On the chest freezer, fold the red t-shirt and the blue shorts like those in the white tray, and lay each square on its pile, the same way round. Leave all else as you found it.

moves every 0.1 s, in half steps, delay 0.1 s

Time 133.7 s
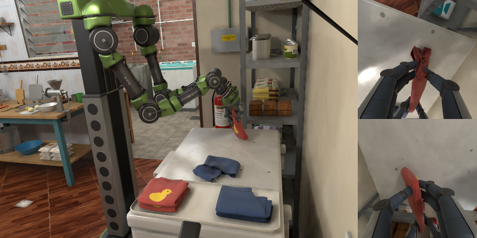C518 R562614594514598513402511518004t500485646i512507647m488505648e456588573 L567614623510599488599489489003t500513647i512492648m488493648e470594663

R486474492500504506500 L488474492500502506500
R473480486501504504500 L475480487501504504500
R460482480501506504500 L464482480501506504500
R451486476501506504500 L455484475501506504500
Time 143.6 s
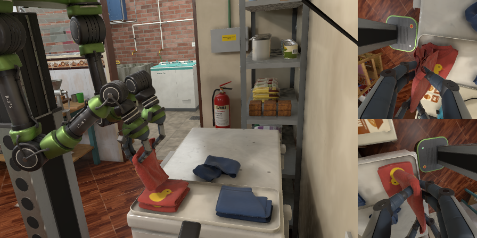C518 R456598465485597521409478535004t500485646i512507647m488506648e374583461 L465598493477597497594521472003t500513647i512492648m488493648e412582556

R492510500507496521500 L494508500507502521500
R494510500507496521500 L494510500507502521500
R494510498507498519500 L494508500507502521500
R496510499505498518500 L494510500507502521500
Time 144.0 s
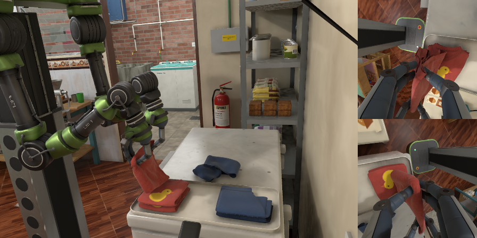C518 R455599465473593524412466532004t500486645i512507647m488506648e379583461 L464599492466594501590533472003t500513647i512492648m488493648e415582553

R496510499505498518500 L496510501507502521500
R496510501505496520500 L498510499505502518500
R496510501507496521500 L498510501505502518500
R498508501505496518500 L498510501505502518500
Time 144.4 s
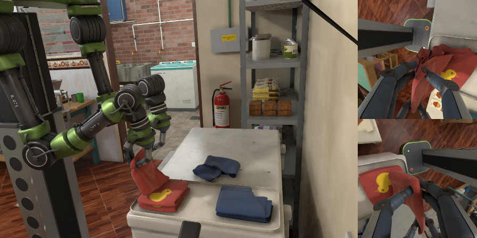C518 R454601464463589527415456529003t500486645i512507647m488506648e383582460 L463601492455589505585544473003t500513647i512492648m488493648e419581550

R498508499506498516500 L498508501506502516500
R500508500504498514500 L498508501504502514500
R498506501503498511500 L498506499503502511500
R498504501
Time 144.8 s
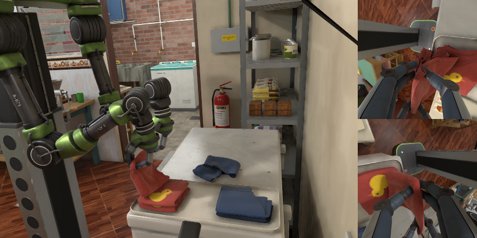C518 R454602464454584529420446526003t500486645i512507648m488506648e387582460 L463602492447584508580553473003t500513646i512492648m488493648e421580548

hold
hold
hold
hold
L499500502
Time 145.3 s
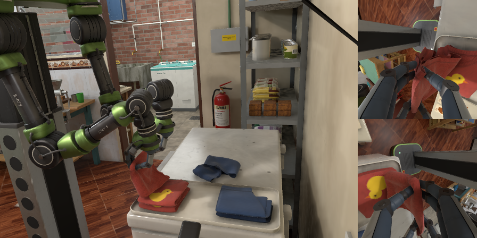C518 R454603465451582529421444525003t500486645i512507648m488506648e388581460 L463603492444583509578556473003t500513646i512492648m488493648e422580547

R499500502 L499500504
hold
hold
hold
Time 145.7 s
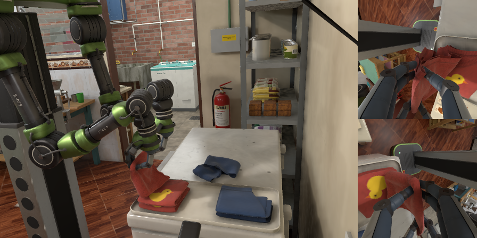C518 R454603465451582529421444525003t500486645i512507648m488506648e388581460 L463603493444583509578556473003t500513646i512492648m488493648e422580548

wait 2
R498496501
R498488501e504488499 L499488502e502488499
R498470501e504472499 L499472502e502472499
R499454502e504456499 L499454502e502456499
R498446501e504446499 L498446501e502446499
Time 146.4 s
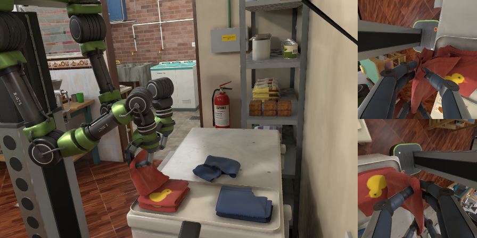C518 R454601465451582529421444525003t500486645i512507648m488506648e388580460 L463601493444583509578556473003t500513646i512492648m488493648e422578548

R498450501e502448499 L498450501e501448498
R498466501e502462499 L498466501e500462500
hold
R498494499 L498494501
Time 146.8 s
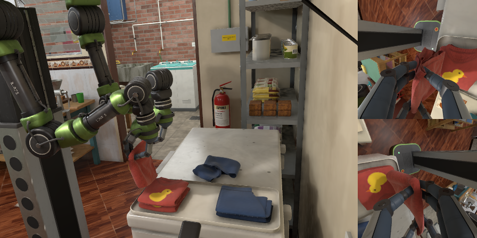C518 R454593465451582529421444525003t500486645i512507648m488506648e388572460 L463593493444583509579556473003t500513646i512492648m488493648e422570548

hold
hold
hold
hold
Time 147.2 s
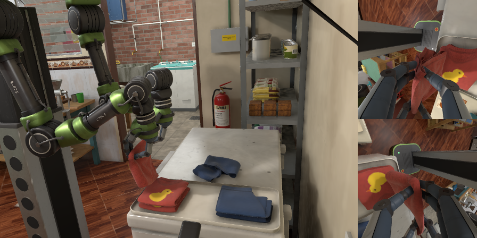C518 R454593465451582529421444525003t500486645i512507648m488506649e388571460 L463593493444583509578556473003t500513646i512492648m488493648e422570548

hold
hold
R495498503 L497498503
R493498504 L493498504
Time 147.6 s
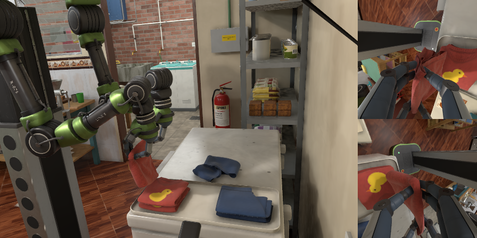C518 R454593465451582529421444525003t500486645i512507648m488506649e388571460 L463593493444583509578556473003t500513646i512492648m488493648e422570548

R488498505499500498500 L488498507499500498500
R483500508499502496500 L481500507499498496500
R476502510498502493500 L476500510498498491500
R472502513496502491500 L472502513498498491500
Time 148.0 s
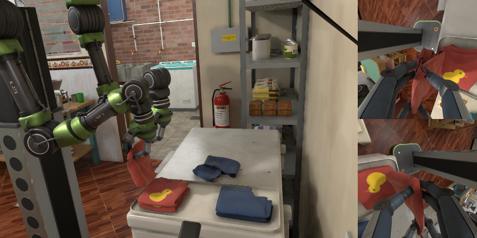C518 R453593465452583529420445526003t500486645i512507648m488506649e387572460 L461593493446583508579555473003t500513646i512492648m488493648e421570549

R470504512497502489500 L470504512497500489500
R470504512497502489500 L470504512497500489500
R470506510497502489500 L472506513497500489500
R472508511496502491500 L474506511496498491500
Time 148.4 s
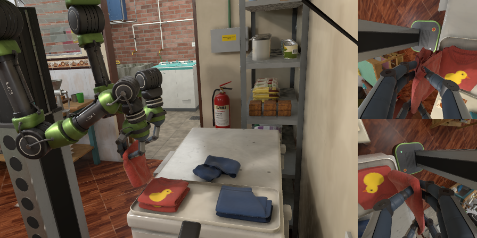C518 R448594467458586528418451528003t500486645i512507648m488506648e380573461 L457594495451587507583549473003t500513646i512492648m488493648e416572553

R473510509498500493500 L475508509496498493500
R475512509497500495500 L476512510
R475514509 L476516510499500498500
R477518508 L476520510
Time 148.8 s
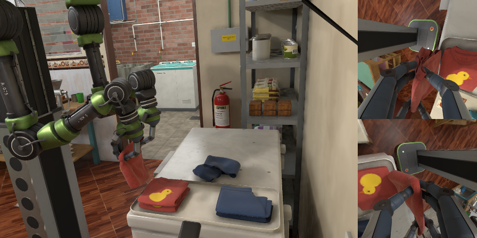C518 R444596469461588527416454529003t500486645i512507648m488506648e373573461 L453596497454589505585545473003t500513646i512492648m488493648e411573557

R479522507502500501500 L479522507
R482526505 L482526505501500502500
R488528505501500502500 L486528504
R493528502501500504500 L493528502501500504500
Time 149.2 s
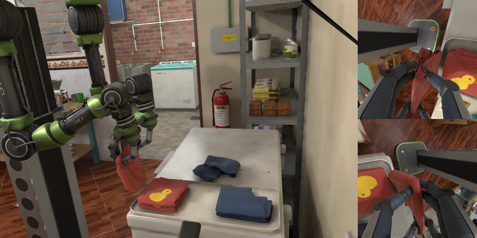C518 R441600470461588527416454528003t500486645i512507648m488506648e368573461 L450599498454589505585546473003t500513646i512492648m488493648e408573560

R498526501500500506500 L498528501501500504500
R500526500502500507500 L499526502502500507500
R500524500 L501524502
R500522500501498504500 L502522501501502504500
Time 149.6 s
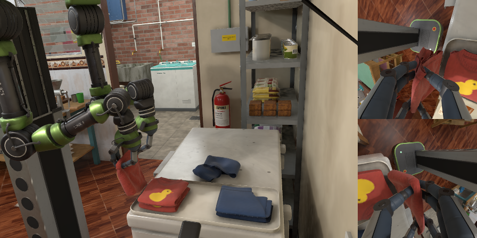C518 R441604470458586528417451528003t500486645i512507648m488506648e367573461 L450604498451587506583549473003t500513646i512492648m488493648e408573561

R500516500501498502500 L500516500501502502500
R500512500 L500510500
hold
L500502500499500502500
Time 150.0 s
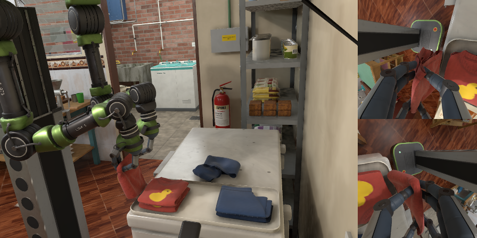C518 R441607470457585528418449527003t500486645i512507648m488506648e368573461 L450607498450586507582550473003t500513646i512492648m488493648e408573560

L498500501
L498500501
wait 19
R500500500499500502500 L499500502
L502500501
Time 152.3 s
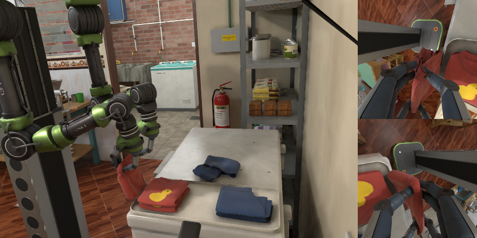C518 R441607470457586528418450527003t500486645i512507648m488506648e368573461 L450607498449586507582551473003t500513646i512492648m488493648e408573560

R504502499 L504504499
R509504498 L509506498
R513508497501500502500 L513508499501500502500
R516510496 L517510499
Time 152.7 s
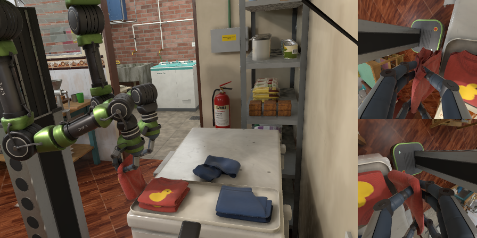C518 R442608470456585528418449527003t500486645i512507648m488506648e369573461 L451608498449586507582551473003t500513646i512492648m488493648e408573560

R520512495501500504500 L522510496501500502500
R524512494501500504500 L524512494501500504500
R528510495501500504500 L527508493501500504500
R529506494501498504500 L529506494503500505500
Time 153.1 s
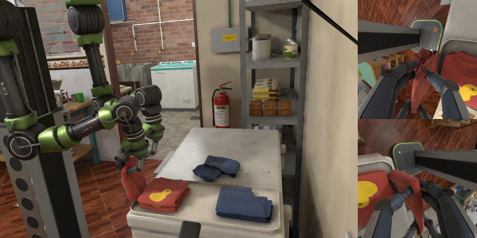C518 R445609469454584529420447526003t500486645i512507648m488506649e373573461 L454609497447585508581553473003t500513646i512492648m488493648e411573558

R531504492503498505500 L531504494503500505500
R532502490502498507500 L533504493502502507500
R532502490 L533504493
R532502490500500506500 L534502491500502506500
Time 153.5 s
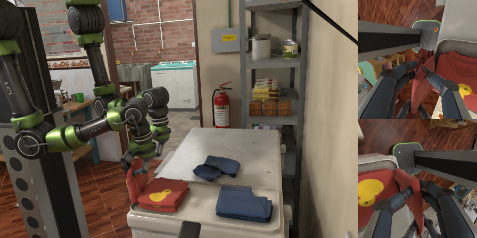C518 R450611468451582530421444525003t500486645i512507648m488506649e379573461 L459610496445583509579556474003t500513646i512492648m488493648e415572554

R532502490501500504500 L532502490503500505500
R532502490502500507500 L532502490502500507500
R532504490 L531504492
R532504490502498507500 L531504492501500504500
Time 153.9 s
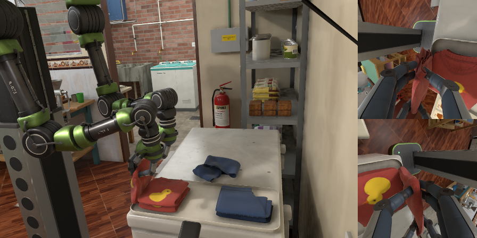C518 R456611466448580530423441524003t500486645i512507648m488506649e386572460 L465611494442581510577559474003t500513646i512492648m488493648e421570550

R531506492 L531506492501500504500
R529508492501498504500 L529508492503500505500
R529512492501500504500 L529510492502500507500
R527514491503500505500 L529512492
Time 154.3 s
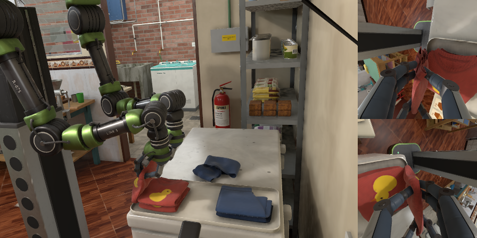C518 R461612464445578531425438523003t500486645i512507648m488506649e393570459 L470612492439579511575561474003t500513646i512492648m488493648e426569547

R529516492503500505500 L529516492501502504500
R527516491501498504500 L527518491501502504500
R527516491501498504500 L527518491501502504500
R525518491501500504500 L525518492501500504500
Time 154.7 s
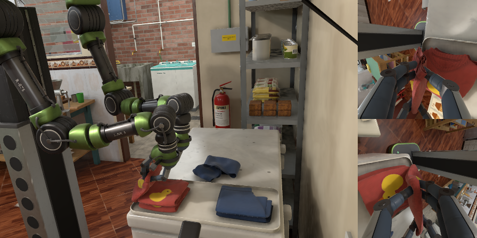C518 R466615463443576532427436522003t500486645i512507648m488506649e399568458 L475615491437576512572564474003t500513646i512492648m488493648e431566543

R525518492501500504500 L527518493501500504500
R525520492501500504500 L525520492503500505500
R525520492501498504500 L525520492503500505500
R523520492501498504500 L522520494503500505500
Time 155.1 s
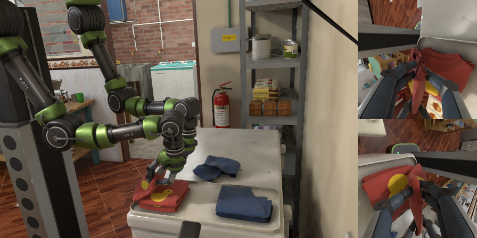C518 R470618461441574532429433521003t500486645i512507648m488506649e405566457 L479618489434574513570566475003t500513646i512492648m488493648e436564540

R521518493501500504500 L520518495501500504500
R518516495501500504500 L518516497
R514514496 L513514497499500502500
R511512497501500502500 L511512497
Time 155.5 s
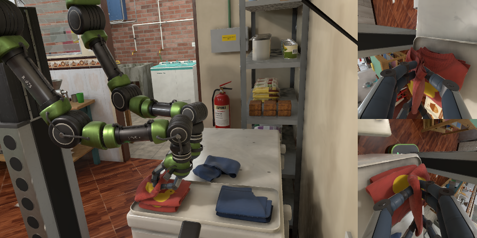C518 R474621460438572532430431520003t500486645i512507648m488506649e410564456 L483621488432572514568569475003t500513646i512492648m488493648e440561537

L507508498499500502500
R504506499 L504506499
hold
hold
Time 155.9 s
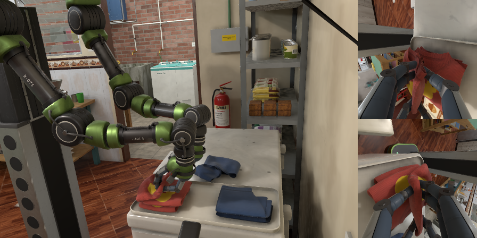C518 R476623459437571533431430520003t500486645i512507648m488506649e413562456 L485623487431571514567570475003t500513646i512492648m488493648e442559536

hold
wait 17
L499498502502500501500
R500500500499500502500 L502500501
R504504501 L504504501501500502500
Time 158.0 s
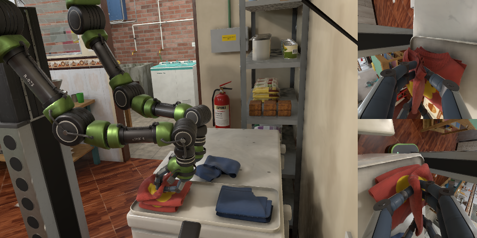C518 R476623459437571533431430520003t500486645i512507648m488506649e413562456 L485623487431571514567570475003t500513646i512492648m488493648e443559536

R506506500499500504500 L506506500
R509508498501500504500 L508508500501502504500
R509510498501500504500 L510510501
R511510499501500504500 L510510501501502504500
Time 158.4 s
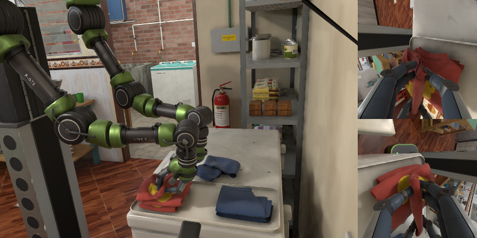C518 R477624459436570532433429520003t500486645i512507648m488506649e415561455 L486624487430570515566571476003t500513646i512492648m488493648e445558535

R509512498 L508512500501500504500
R508510500499500504500 L508510500501500504500
R506510500501500504500 L509512498501500502500
R506512500501500504500 L506512500501500502500
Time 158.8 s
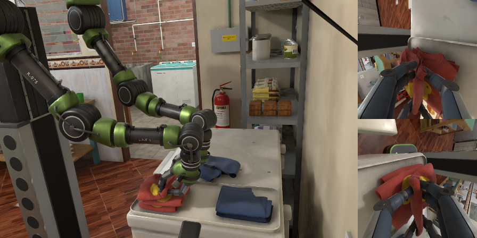C518 R479626459434568533434427520003t500486645i512507648m488506649e419558455 L488626487428568515564573476003t500513646i512492648m488493648e448555533

R507512498501500504500 L507512498501500504500
R505514497501500504500 L506512500501500504500
R505512497 L506512500501500504500
R502510499501500502500 L502510501501500502500
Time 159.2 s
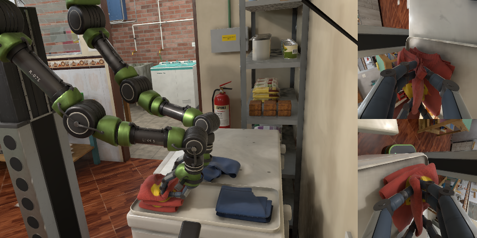C518 R480628459432566533437425519003t500486645i512507648m488506649e424555454 L489628486427566516562575476003t500513646i512492648m488493648e452551530

R502506501 L500506500
R500504500
hold
Li500508497m500508497
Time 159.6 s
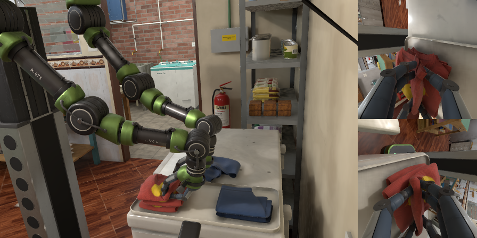C518 R481630458431565534438424519003t500486645i512508648m488506649e426553454 L490630486426565516561576477003t500512646i512492648m488493648e455548529

hold
hold
hold
hold
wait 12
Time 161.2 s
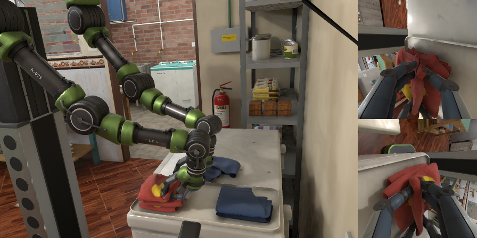C518 R481630458432565534438424519003t500486645i512508648m488506649e426553454 L490630486426565516561576477003t500512646i512492648m488493648e455548528

hold
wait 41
R495498503t500511496i500489495m500488494 L497498503i500507497m500507497
R493496502t500504498i500497497m500497496 L495496503t500499498i500500498m500500498
R493494502t500494500i500510499m500511498 L495494503t500508499i500489499m500488499
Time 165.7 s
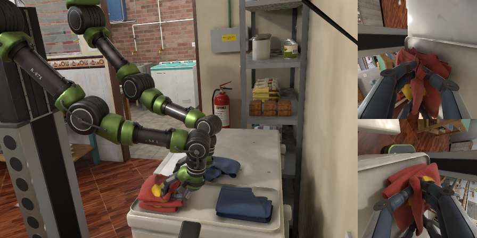C518 R481630458432565534437424519003t500486645i512508648m488506648e426553454 L490630486426565516561576477003t500512646i512492648m488493648e455548528

R493494502t500488500i500517499m500518498 L495492503t500513499i500484499m500483499
R496492501t500487500i500517499m500519499 L497492503t500514500i500483499m500482499
R498492501t500488501i500513500 L497492503t500513500i500490499m500489499
R500492500t500491501i500505500m500506500 L499492502t500510500i500496500m500495500
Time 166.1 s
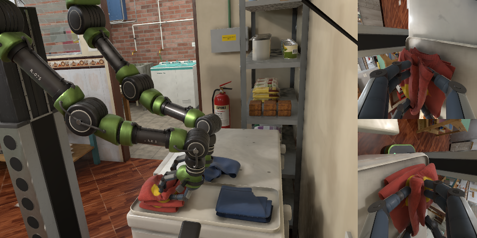C518 R480629458432565534437424519029t500477645i512523646m488523646e425554454 L490629486426565516561575477029t500523645i512477647m488477646e454549529

R502492501t500493501i500501500m500501500 Lt500507500m500499500
R502492501i500499500 L502494501
R504492499t500497500 L504492499
R504494499t500499500 L506494500t500501501
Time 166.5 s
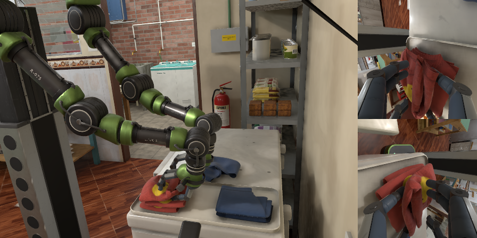C518 R481628458432565534437424519039t500470646i512526647m488526646e425554454 L490628486426565516561575477038t500530645i512475647m488474646e454549529

R509496498t500501500 L507494498t500500501
R509498496t500504500 L509496498t500497501
R511498497t500504500 L511496497t500497500
R511498497 L511498497t500497500
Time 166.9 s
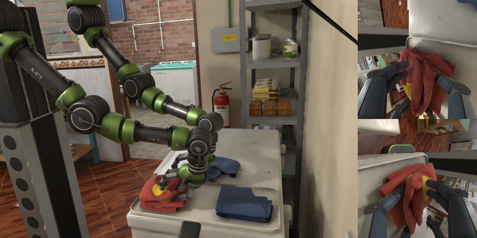C518 R483628458432565534438424519037t500471646i512525646m488526646e427553454 L492627486426565516561576477037t500529646i512475647m488474646e455548528

R511498497499498498500t500502500 L511498497499500498500t500498500
R516496496497498495500 L516494496499500496500
R521492493496500491500 L520492495498500491500
R523488492497500489500 L522490494497500489500
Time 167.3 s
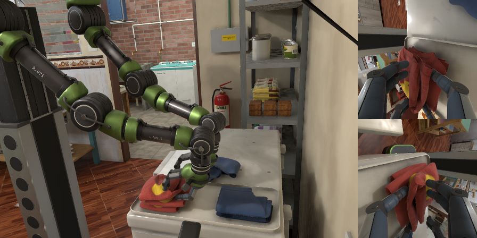C518 R485627457432566533436425519034t500474645i512525646m488526646e430550453 L494627485427566516562575477035t500526646i512475647m488474646e458545527

R523486492495500488500 L522488494496500486500
R518486495496500486500 L516486496496500486500
R511484497494500484500 L511482497494500484500
R504482499495500482500 L504480499494500484500
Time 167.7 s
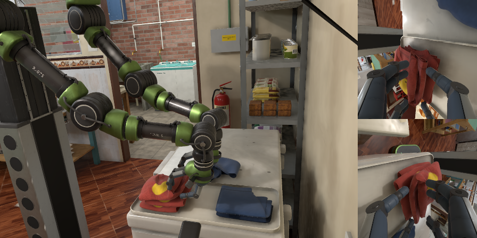C518 R489626456437571531432430521034t500474645i512525646m488526646e430550453 L498626484432571515567570475035t500526646i512475647m488474646e458545527

R500478500495500482500 L502478501495500482500
R499474502495500482500 L500474500495500482500
R500472500495500482500 L499472502495500482500
R500470500495500482500 L500470500495500482500
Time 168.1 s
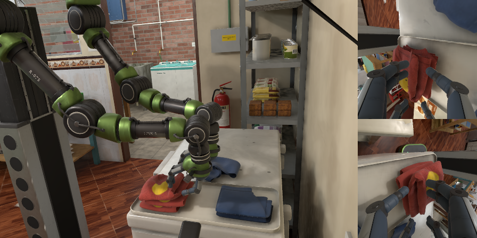C518 R490623455445578529425438523034t500474645i512525646m488526646e423556454 L499623483439578512574562473035t500526646i512475647m488474646e452552531

R500468500494500484500 L499468502495500482500
R498466501494500484500 L498468501494500484500
R498468501496500486500 L496468501496500484500
R498472501497500489500 L498474501497500489500
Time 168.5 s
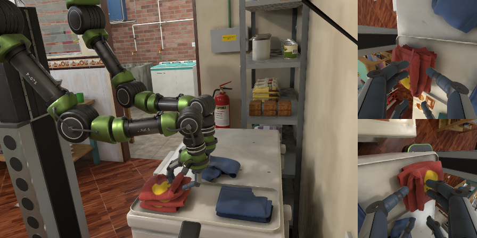C518 R491618455452584526419447524034t500474645i512525646m488526646e417560455 L500618483447584510580553471035t500526646i512475647m488474646e446557534

R498482501498500491500 L498480501498500491500
R498488501
L498494501
hold
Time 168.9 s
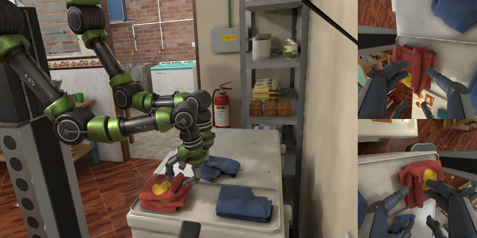C518 R491615455457587525417451525034t500474645i512525646m488526646e414561456 L500615483451587509582549471035t500526646i512475647m488474646e443559536

hold
hold
R494498500t500496500i500504500m500503500 L493498502498500499500t500504500i500496500m500497500
R491498502499502498500 L491498504499500498500
R482500505497502495500 L482500505497500495500
